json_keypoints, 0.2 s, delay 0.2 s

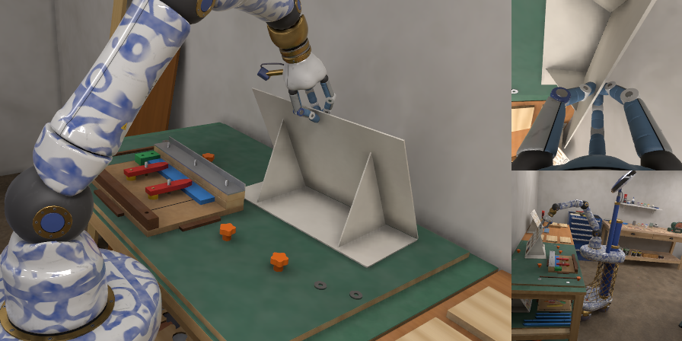R 662 100 272, 50 -4 -87, 87 -3 50, 0, tips 0 -9 146, 6 4 145, -5 5 146. Base. Camera -130 -656 593, 59 71 -39, 79 -61 8
{"arm": {"points": [602.2, 104.3, 375.6, 653.3, 100.3, 266.6, 670.6, 99.6, 276.6], "thumb": [0.0, -8.9, 146.2], "index": [5.8, 3.7, 145.5], "middle": [-4.8, 4.7, 145.7]}, "base": [0.0, 0.0, 0.000]}

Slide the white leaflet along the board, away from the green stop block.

{"arm": {"points": [598.5, 48.5, 375.7, 641.0, 44.6, 261.8, 675.2, 43.1, 281.4], "thumb": [0.0, 12.1, 133.3], "index": [-17.3, -10.6, 126.6], "middle": [17.8, -10.7, 125.9]}, "base": [0.0, -0.1, 0.000]}
